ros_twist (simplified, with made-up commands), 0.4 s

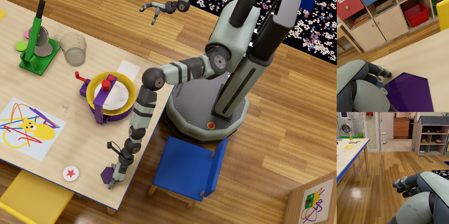R 481 -71 624, 39 65 -65, 89 -44 9, 81, tips 13 -10 103, 18 89 104, 3 90 105, -11 90 102. L 287 758 548, 33 13 -93, 31 -95 -2, 63, tips 14 13 103, 13 -89 104, 5 -37 62, -9 -34 55. Camera 121 1086 2059, 3 -43 -90, -92 -37 14

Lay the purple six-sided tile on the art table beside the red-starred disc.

right_twist: {linear: {x: 0.000, y: -0.002, z: 0.000}, angular: {x: 0.00, y: 0.00, z: 0.00}}
right_gripper: {position: 0.081}
right_thumb: {thumb_x: 0.000, thumb_y: 0.000, thumb_z: 0.000}
right_index: {index_x: 0.000, index_y: 0.000, index_z: 0.000}
right_middle: {middle_x: 0.000, middle_y: 0.000, middle_z: 0.000}
right_ring: {ring_x: 0.000, ring_y: 0.000, ring_z: 0.000}
left_twist: {linear: {x: 0.000, y: -0.001, z: -0.004}, angular: {x: 0.00, y: 0.00, z: 0.00}}
left_gripper: {position: 0.049}
left_thumb: {thumb_x: -0.001, thumb_y: -0.003, thumb_z: 0.000}
left_index: {index_x: 0.000, index_y: 0.000, index_z: 0.000}
left_middle: {middle_x: 0.000, middle_y: 0.000, middle_z: 0.000}
left_ring: {ring_x: 0.000, ring_y: 0.000, ring_z: 0.000}
